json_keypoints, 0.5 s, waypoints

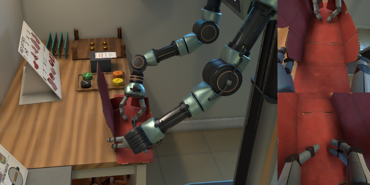R 471 -19 21, 19 58 -79, 98 -12 15, 24, tips 0 -19 143, 12 24 146, -12 21 145. L 473 162 32, -1 -77 -64, -100 1 0, 126, tips 0 84 140, 12 -93 135, -12 -79 143. Base. Camera 554 1179 834, -8 -86 -50, -100 10 0
{"right": {"points": [447.9, -88.5, 115.9, 449.5, -16.4, 17.5, 492.9, -21.6, 24.3], "thumb": [0.0, -18.8, 143.4], "index": [11.5, 24.0, 146.2], "middle": [-11.5, 21.2, 144.5]}, "left": {"points": [473.4, 253.7, 108.6, 399.5, 162.4, 31.5, 545.6, 161.1, 31.5], "thumb": [0.0, 84.1, 139.7], "index": [11.5, -93.4, 134.7], "middle": [-11.5, -79.2, 143.5]}, "base": [0.0, 0.0, 0.000]}

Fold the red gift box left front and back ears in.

{"right": {"points": [444.7, -90.1, 107.3, 440.5, -17.9, 8.1, 491.8, -24.0, 15.2], "thumb": [0.0, -25.4, 145.3], "index": [11.5, 24.1, 146.1], "middle": [-11.5, 24.1, 146.5]}, "left": {"points": [473.8, 250.9, 108.9, 399.8, 159.7, 31.8, 545.9, 158.4, 31.6], "thumb": [0.0, 80.8, 141.5], "index": [11.5, -88.2, 136.8], "middle": [-11.5, -74.6, 145.2]}, "base": [0.3, 0.1, 0.000]}
